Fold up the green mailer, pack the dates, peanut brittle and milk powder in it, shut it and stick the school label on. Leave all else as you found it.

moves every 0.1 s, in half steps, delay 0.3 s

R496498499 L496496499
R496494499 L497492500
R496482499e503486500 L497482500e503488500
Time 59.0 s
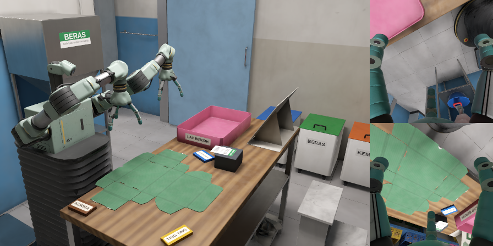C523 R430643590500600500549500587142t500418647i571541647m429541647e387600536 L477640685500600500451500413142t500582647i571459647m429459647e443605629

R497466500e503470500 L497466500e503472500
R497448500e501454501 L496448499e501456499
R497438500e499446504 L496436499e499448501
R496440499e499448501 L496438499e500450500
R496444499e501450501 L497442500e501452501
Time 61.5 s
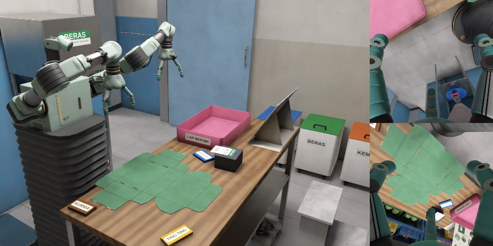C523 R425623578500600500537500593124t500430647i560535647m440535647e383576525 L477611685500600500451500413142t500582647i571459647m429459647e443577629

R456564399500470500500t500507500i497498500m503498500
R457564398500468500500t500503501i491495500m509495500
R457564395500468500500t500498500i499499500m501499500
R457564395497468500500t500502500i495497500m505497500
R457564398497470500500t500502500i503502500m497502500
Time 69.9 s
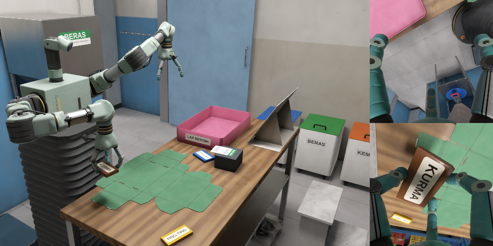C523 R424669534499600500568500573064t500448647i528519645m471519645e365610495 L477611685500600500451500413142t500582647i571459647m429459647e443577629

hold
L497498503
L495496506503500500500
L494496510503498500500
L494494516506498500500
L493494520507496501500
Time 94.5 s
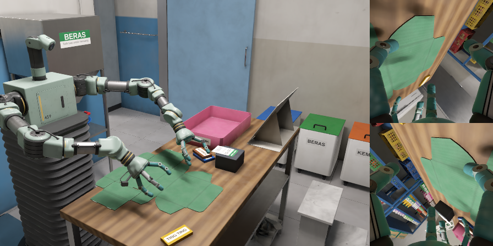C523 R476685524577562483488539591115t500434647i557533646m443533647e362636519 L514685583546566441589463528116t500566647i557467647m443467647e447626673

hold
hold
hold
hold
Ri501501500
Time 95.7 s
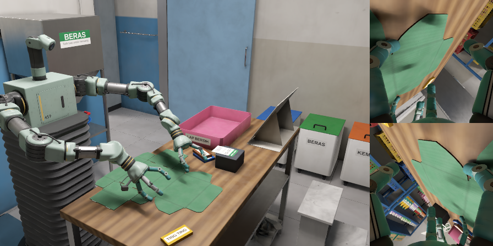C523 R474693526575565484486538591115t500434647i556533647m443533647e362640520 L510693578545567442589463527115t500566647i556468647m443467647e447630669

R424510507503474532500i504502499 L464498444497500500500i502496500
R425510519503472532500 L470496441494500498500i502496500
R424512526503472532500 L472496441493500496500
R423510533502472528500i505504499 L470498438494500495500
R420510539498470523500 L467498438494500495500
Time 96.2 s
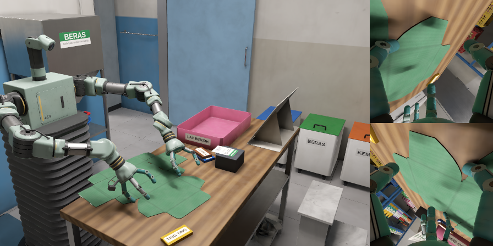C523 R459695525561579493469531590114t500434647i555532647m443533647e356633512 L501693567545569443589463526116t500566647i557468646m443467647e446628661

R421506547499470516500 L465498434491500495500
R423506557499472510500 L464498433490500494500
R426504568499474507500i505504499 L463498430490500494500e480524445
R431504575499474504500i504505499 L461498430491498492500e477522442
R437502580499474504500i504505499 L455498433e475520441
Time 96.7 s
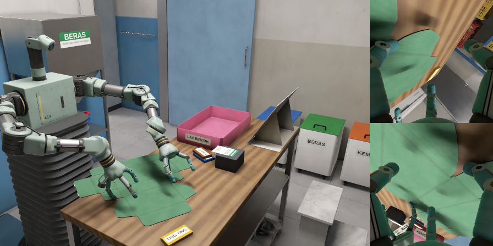C523 R441698532543590505444522580115t500434647i557532647m443533647e350627507 L495692553547565440588462527116t500566647i558467647m443467647e444631651

R444504584499476504500 L450498436493500496500e477524445
R450504589499480504500i502505500 L445498438494500498500i501496499e474518448
R460502593500482503500 L441500442e473514449
R469502592501484501500 L439498448
R478502588503488500500i500504500 L442498457500500500500
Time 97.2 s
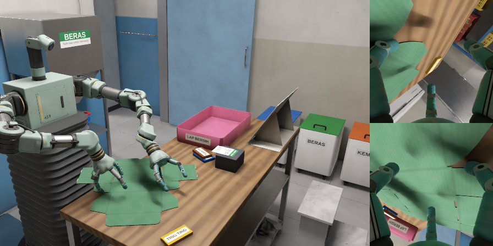C523 R425698549537592512428520567117t500434647i559533646m443533647e346625505 L486692537549560437587460529116t500566647i558467647m443467647e440635640

R485502580501492499500i499503500 L446498465
R491502570501494499500i498503500e536504526 L450498472501500501500
R496500553i498501500 L462498482i502498500
R499498531i497500501 L478498491
Ri497499501
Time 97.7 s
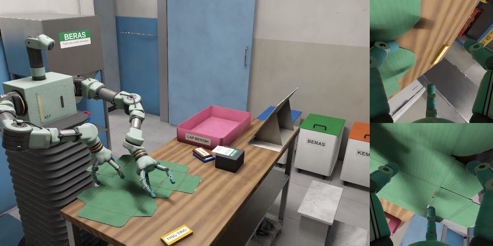C523 R418699568533593516420518558118t500434647i560535646m443533647e352625509 L474692526549559437586459529116t500566647i556466646m443467647e435636630

Ri497499501
Ri497498501 Li503498500
hold
Ri497497500
hold
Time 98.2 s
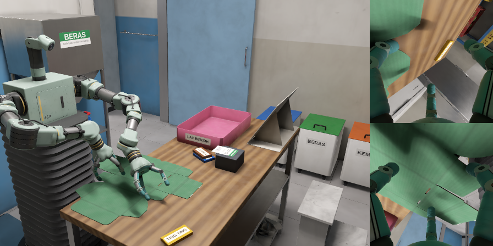C523 R418699574533593517420519556118t500434647i559536646m443533647e356624512 L469692523549560437587460529116t500566647i556466647m443467647e433636628

R503500503
Ri498498500
Li503498499
Ri498497501 Li504499499
hold
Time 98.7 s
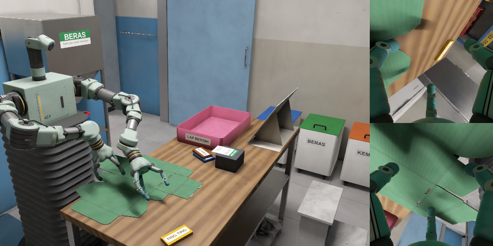C523 R418699574533593517420518556116t500434647i557534646m443533647e356625512 L469692523549560437587460529116t500566647i556467647m443467647e433636628

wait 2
R488466508501496499500 L505464494499500499500
R476436506501492499500i499497501 L512434492e500464492
R471426482i500499500 L516424515503504503500i501500500e512442511
R472442451500498500500i501501500 L514444550510508506500i498501501
R477462421499502501500 L516466581518510510500
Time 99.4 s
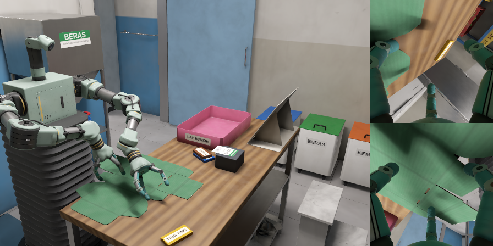C523 R418698575533593517419518556115t500434647i556533647m443533647e356624512 L469691523549560437587460529117t500566647i558466646m443467647e433635628

R480476408499504501500 L516482597521512513500i498501500
R484482400500506500500 L516490602524512516500
R483484399500506500500 L515490604524512516500
R483482399500506500500 L513490605524512516500
R486482399500506500500e441488477 L509492604522514514500
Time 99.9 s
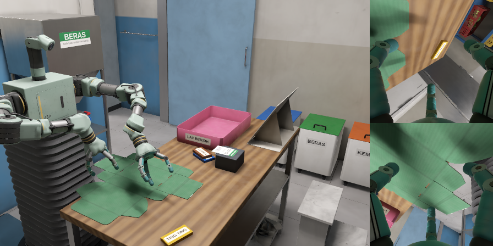C523 R412686563533593518418519555115t500434647i556532647m443533647e344616504 L473680533543567440590462522116t500566647i558467647m443467647e439623637

R499482402499510499500e454492483 L493492595521518513500
R519484407498514496500e475498492 L471496584521520513500
R549488415501522493500e503510500 L437500567519526509500
R576492421502530491500 L410502553517530507500
R591494425504536490500 L392504543517534505500e500476524
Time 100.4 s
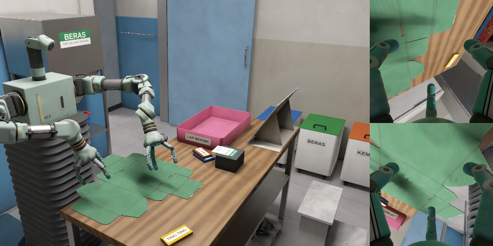C523 R410683539534592516421519559115t500434647i556532647m443533647e329614497 L475679556529581449595470506116t500566647i557467646m443467647e445615655

R592494427502536489500 L385504542517534505500e498474517
R592492427501536487500 L385506542514534505500e498478511
R591492431501536487500 L385504539514532505500
R590494457501532484500 L389510519512526505500
R589498488499528480500 L393510491509518502500
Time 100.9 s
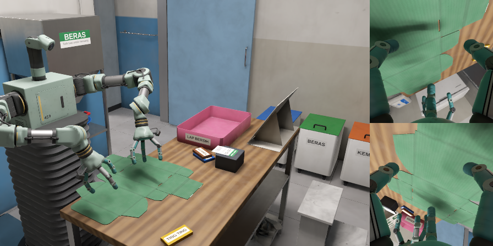C523 R426681520543590510438521575115t500434647i556532647m443533647e333617498 L456680569513589456595476480116t500566647i557467646m443467647e445609663

R590502519496522475500 L397514462
R590504534496520472500 L401516446
R587506543497518470500 L402518439
R588506546498516469500 L403518438e473512404
R586508547497516470500 L402518439e469514405
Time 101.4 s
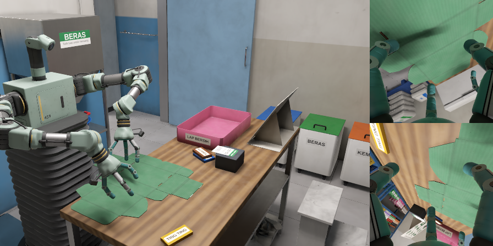C523 R447681512555584499460528587115t500434647i557532647m443533647e345621504 L431683571504592462590480461116t500566647i557467646m443467647e444606659

R583510548497516470500 L406518440e463514406
R570518541496514475500 L419528449
R554532532496512480500 L440538462
R528546520 L468550479
R509548514 L491554492
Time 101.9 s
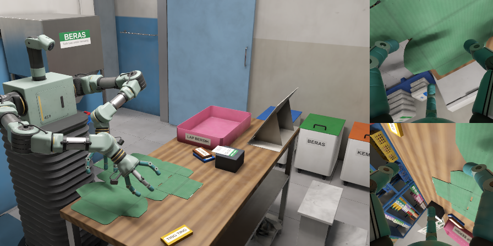C523 R468683521571570489479536591115t500434647i557532647m443533647e357629513 L409688557504592462590481461116t500566647i557467646m443467647e438608637

R494536513501502501500 L513544498499498501500
R487522518503500505500e505504507 L521528497497496500500
R488508516 L517510499
R492500509500500503500 L507502501
Ri502502499
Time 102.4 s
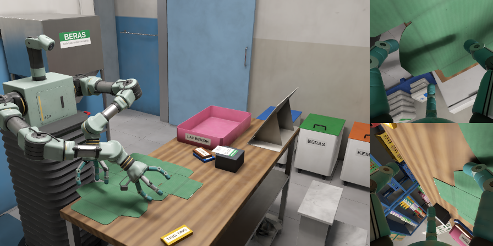C523 R475692525575564484487539591115t500434647i557532647m443533647e363639520 L402698551503592462590481462116t500566647i557467646m443467647e434617629

hold
Ri503503499
hold
Ri504502499
R497498503i504503499 L500496503
hold
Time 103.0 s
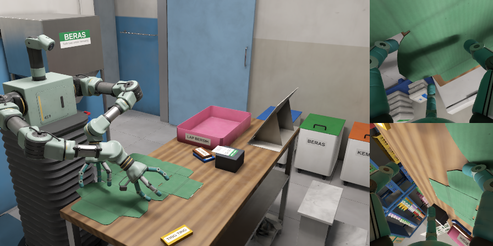C523 R474693527574566484486537592114t500434647i555532647m443533647e363638520 L405700550504592461591480463116t500566647i557467646m443467647e435618629

Ri505503499
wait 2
R483500495500500506500 L495498520503506500500
R467502489502500513500i506503499 L492498539503510500500
R448504483502494518500 L492500560503516500500
R437506484504488522500 L493500571501518501500e524492551
R427508489503482527500 L500500578501520501500e525488557
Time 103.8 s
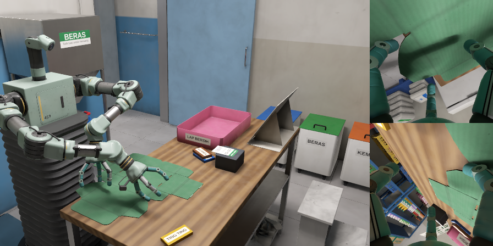C523 R472693526573567485485537592115t500434647i555533647m443533647e363638520 L405700552503592462590481461116t500566647i557467646m443467647e435618630

R423510496503476530500i507503499 L506498578500520500500e525488562
R421512505503474532500 L513498576500518500500
R420512512503472532500i508503499 L518498573500516500500
R418514520502472531500 L524498567500512500500
R415512526500470527500i508504499 L530498562500510500500
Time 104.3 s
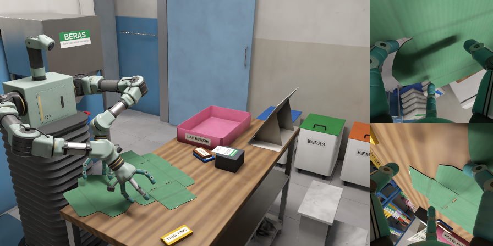C523 R458695524560580494468531590115t500434647i556533647m443533647e356631512 L405700568498593462584481449115t500566647i557467646m443467647e440615641

R413510535498470520500 L536498556
R412508542498470511500 L538498550501504501500
R411506549499470507500i507505499 L544498544e506486553
R411506555500470506500 L548498540501500499500e504488549
R414506560500470506500i506506499 L551498532501498499500e504490547
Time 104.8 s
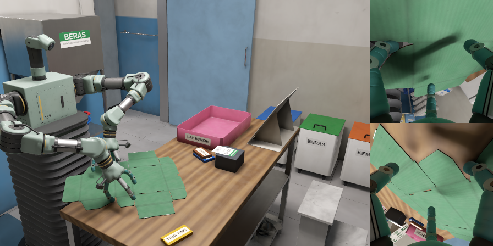C523 R439698529543590505444522580116t500434647i558532647m443533647e350626507 L411700582495592462579481442115t500566647i557467646m443467647e445615657

R417506566500470506500 L555496528500496500500e502496542
R422506570499472504500i505507498 L558496522500492500500
R429506571500474503500i504507498 L558496517500490500500
R439506566501478501500i503507498 L551492508500490500500
R451504555501482501500i502507499e500502500 L543490503500490500500
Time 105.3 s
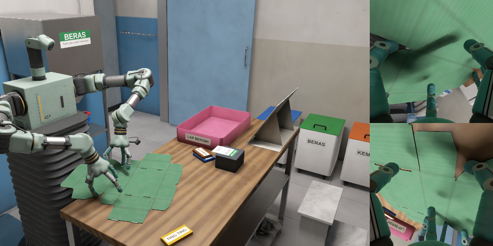C523 R420698542536592513426520564116t500434647i559532647m443533647e341623502 L423700590495593463580481443116t500566647i557467646m443467647e446612669

R470504537i501506500e501500501 L527490500
Ri500506500
Ri499503500
Ri498504500 L499496501
Ri498501500
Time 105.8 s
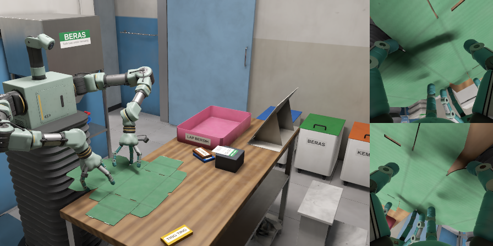C523 R410698553532593517417519553119t500434647i561535646m443533647e339622501 L433699591497593462584481448116t500566647i557467646m443467647e446611675

R497492500i498500501 L497492503
R494466495i497499501 L500466508
R491438484i497498501 L505440518t500504500i504498501m496498500
R499438459499508504500i498496501 L508438534499494507500t500512500i511494500m488494500
R510460434496518513500 L506458551501486517500t500511501i513493500m487492500e493486558
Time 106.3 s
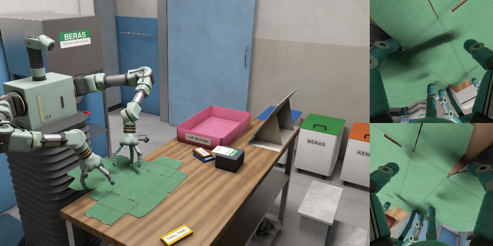C523 R409699554532593518417518553119t500434647i559537646m443533647e339622501 L433698592497593463584482449116t500566647i557467646m443467647e446611675

R527490412494528522500 L503488559500478527500e495510565
R537510402493532526500i500499500 L502506564499472531500t500505500
R541520397493534526500 L499516564499470534500t500504499m499500500
R539524396493534526500 L495516565499470534500
R539522396493534526500 L492514563502472534500
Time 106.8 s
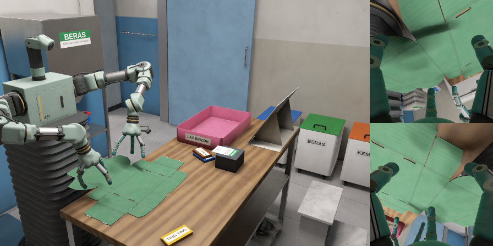C523 R411690541526596513423513563116t500434647i557534647m443533647e336615500 L435689601491592462590491457142t500578648i571459646m429459647e445607686

R538522397490534526500 L488514562502472534500
R536526406492532525500 L489512560500472533500
R531534420493526520500 L488512559499470534500
R518546449495518512500 L488510559499470534500
R506552478 L485508556501472535500
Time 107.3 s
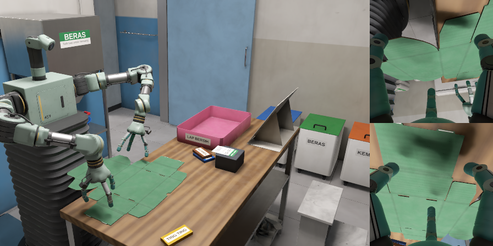C523 R421696516507600503441502580116t500434647i557533647m443533647e347616506 L434693615476588458596516479142t500582647i572459646m429459647e442615703

R497552495 L483506555500472533500
R496546499 L482504553500472533500
R493546499 L483504552500470533500
L487504547501470535500
Ri498499501 L487504545501472535500
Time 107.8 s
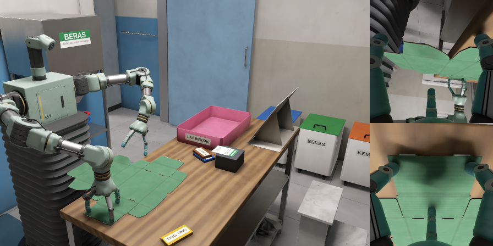C523 R424704508500600501449500586117t500434647i558534646m443534646e357623513 L431695628464580451591541500142t500582647i571459646m429459647e436621719

Rm499499501 L486500543501472535500
Ri497499502 L484498542499472534500
L484496542500470533500
Rt500499501i497498503 L484496542502472534500
Ri496498503 L484494539501472535500
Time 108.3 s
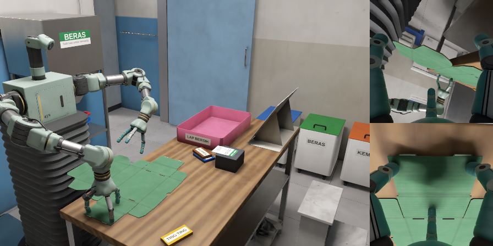C523 R424704508501600500450500586117t500434646i559534645m444534646e358624513 L427696639457569442575564520142t500582647i571459646m429459647e428626731

Ri496497503m498497502 L485492538501472535500
L487490536499470534500
L487488536500470533500
Ri495497502 L488492532499472534500
L490512526492480533500
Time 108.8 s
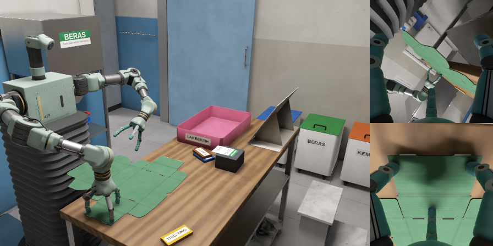C523 R424704508500600500450500586117t500434647i559534646m444534646e358624514 L423695649454557431549580534142t500582647i571459647m429459647e419628741

Rt500499500 L495540517483486531500
Rm497498501 L502570510473494527500
Ri495497503 L504590501467498525500
L501596487466498520500
Ri494497503 L493594469466498518500
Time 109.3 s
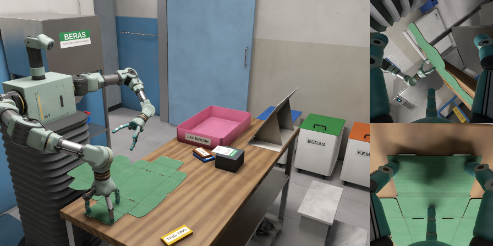C523 R424704508500600501449499586117t500434647i558533646m443533647e358624514 L421697656455540420521592534142t500582647i571459646m429459647e413629746

Ri494497502m497498500 L478586446468498515500
L466576427471500514500
L457558410478500513500
L450540399485498508500
Ri493497502 L446522393492498503500e510548444
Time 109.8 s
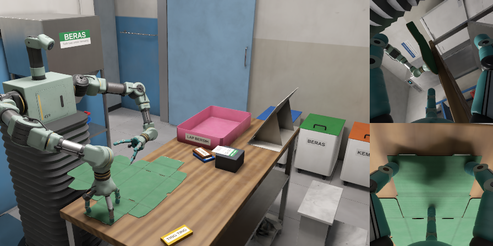C523 R424704508500600501449499586117t500434647i558533647m443533647e358624514 L419717650451510413505599509142t500582647i571459647m429459647e426647729

L440508387
Rm497497501 L439500385500500500500
Ri493496502 L439498385
L438498386500500503500
L438498386e503538436
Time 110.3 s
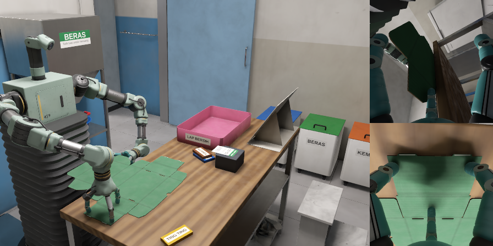C523 R424704508500600500449499586117t500434647i558534646m443533646e358624514 L407724627451499413500600499142t500582647i571459647m429459647e429663713

L438498386e500540431
Ri492496503 L439498385500500500500e496542427
L439498385e489546426
Rm496497501 L439498385e484546422
L438498386500498500500e481546419
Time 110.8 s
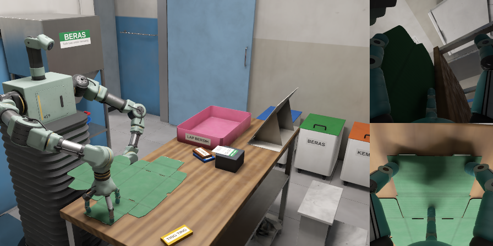C523 R424704508500600501449499586117t500434647i558534646m443533646e358624514 L393724602451498413499600498142t500582647i571459647m429459647e430672700

L441498391
Ri492495502 L460500424
Rt500500499 L482500463500500500500
hold
hold
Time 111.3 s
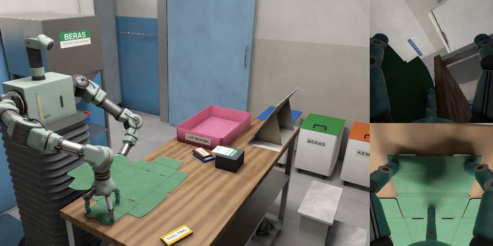C523 R424704508500600501449499586117t500434647i558534647m443533647e358624514 L379724576451497413499600497142t500582647i571459647m429459647e426682682

Rt500500501i491495502
Rm496498500
L500498497
Rt500501501i491495503 L500488500
L500470503
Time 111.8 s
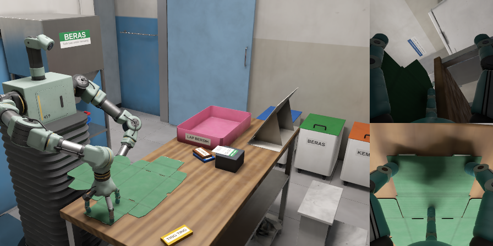C523 R424704508500600501449499586117t500434646i558534646m443533647e358624514 L378724574451496413499600497142t500582647i571459647m429459647e425684678

Ri491494503 L502454504500502500500
L501444501
L505432497502502504500
Ri490494503 L508418494506500511500
L515406492511500521500m501497500
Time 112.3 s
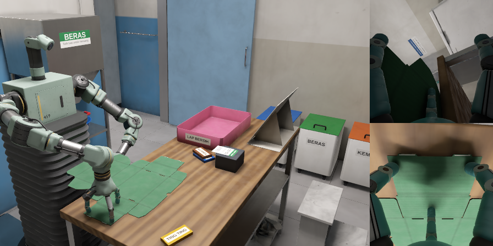C523 R424704508500600501449499586117t500434647i558534646m443533646e358624514 L378718575451497413499600497142t500582647i571459647m429460647e427682680

Ri490493503 L519396490516502530500m500496499
L525402487519502536500
L530418484521502537500m499494498
L536434481521502537500m498493498
L541440478521502537500m496493497
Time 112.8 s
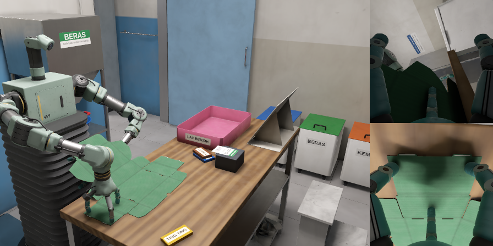C523 R424704508500600501449499586117t500434647i558534646m443533646e358624514 L381699574450496413484599505142t500582647i571459647m430463648e433673684

Rm497498501 L544444475522502538500m494494497
L545444473522500538500m493495497
Ri489493503 L549456472523500537500m493495496e525428469
L555474468523500537500m493496496e522430460
L558490466523502537500
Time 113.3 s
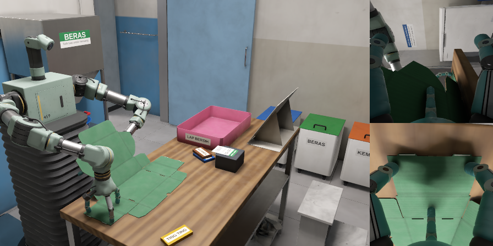C523 R424704508500600501449499586117t500434647i558533647m443533646e358624514 L389684571450496414456587521142t500582647i571459647m433459648e441658681

L555498466523502537500m493497497
L551498467523500537500
L547496472525500535500m494497497
Rt500502501i489492502 L544494472528500535500
Rm496498501 L544492472528500535500
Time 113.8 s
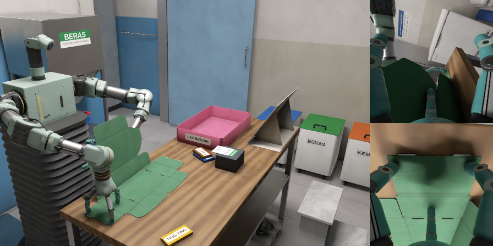C523 R424704508500600501449499586117t500434647i558533647m443533647e358624514 L400679564450497414434566536142t500582647i571459647m429458646e445643672

L544490469528498535500m494496497
Ri488492502 L545488468528498535500e500466473
Rt500502500 L545490468528498535500e499474475
L548492467528500535500m492497497e497480473
L548498467528498535500e497488470
